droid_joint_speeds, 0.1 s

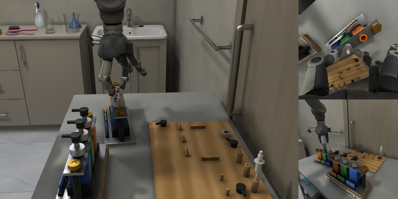R joints -55 27 -15 110 -2 50 -52, 438 354 154, 1 3 -100, 30 95 3, 36, tips 0 -31 176, 30 122 159, 0 28 178, -30 121 160. Torso joints 832. Camera 748 -539 537, -20 89 -42, 98 22 0

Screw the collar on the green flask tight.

[0.48, -0.01, 0.55, -0.05, -0.34, 0.05, -1.79, 0.76, 0.000, 0.000, 0.000, 0.000, 0.000, 0.000, 0.000, 0.000, 0.000, 0.000, 0.000, 0.000, 0.000]
